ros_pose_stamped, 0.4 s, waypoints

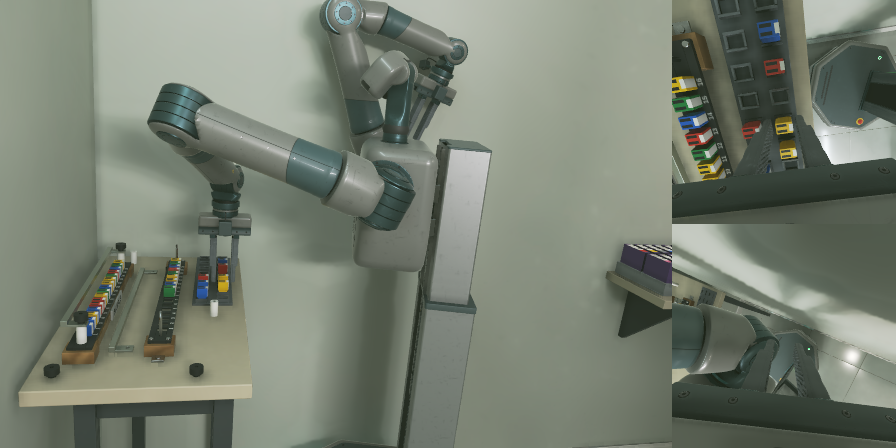R -7 -305 416, 33 -6 -94, -83 -50 -26, 30. L 456 38 35, 0 0 -100, -96 -28 0, 37. Base. Camera 106 1353 545, 5 -97 -25, -99 -8 9
right_pose: {position: {x: -0.0069, y: -0.3047, z: 0.4160}, orientation: {x: -0.850, y: 0.499, z: -0.158, w: 0.060}}
right_gripper: {position: 0.0305}
left_pose: {position: {x: 0.4564, y: 0.0383, z: 0.0346}, orientation: {x: -0.799, y: 0.601, z: 0.001, w: 0.000}}
left_gripper: {position: 0.0367}
base: {forward: 0.0000, left: 0.0000, turn_left: 0.000}

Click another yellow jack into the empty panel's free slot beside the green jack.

right_pose: {position: {x: -0.0068, y: -0.3042, z: 0.4162}, orientation: {x: -0.852, y: 0.495, z: -0.159, w: 0.059}}
left_pose: {position: {x: 0.4564, y: 0.0386, z: 0.0338}, orientation: {x: -0.799, y: 0.601, z: 0.000, w: -0.001}}
left_gripper: {position: 0.0000}
base: {forward: -0.0001, left: 0.0001, turn_left: 0.001}
